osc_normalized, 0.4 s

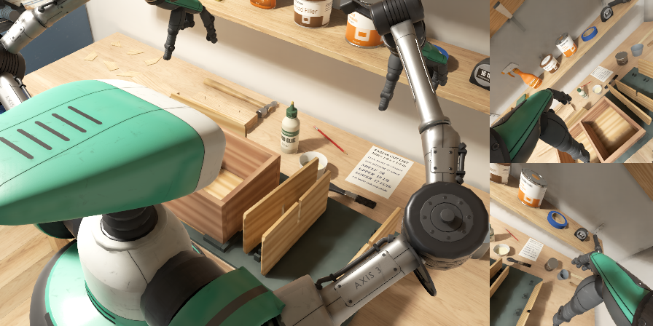R 555 -58 534, 0 0 -100, 100 0 0, 96, tips 15 -12 123, 21 106 124, 4 106 125, -13 107 122, -28 104 102. L 374 356 529, 0 0 -100, -100 0 0, 96, tips 15 12 123, 23 -106 124, 6 -106 125, -10 -40 66, -22 -39 60. Base. Camera -193 -459 1062, 50 56 -66, 75 -67 0

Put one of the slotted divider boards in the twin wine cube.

[0.000, 0.000, 0.000, 0.000, 0.000, 0.000, -1.00, 0.000, 0.000, 0.000, 0.000, 0.000, 0.000, 0.000, 0.000, 0.000, 0.000, 0.000, 0.000, 0.000, 0.000, 0.000, 0.049, 0.074, -0.193, -0.115, 0.030, -0.139, -1.00, 0.000, 0.000, 0.000, 0.000, 0.000, 0.000, 0.000, 0.000, 0.000, 0.000, 0.000, 0.000, 0.000, 0.000, 0.000, 0.000, 0.000, 0.000]
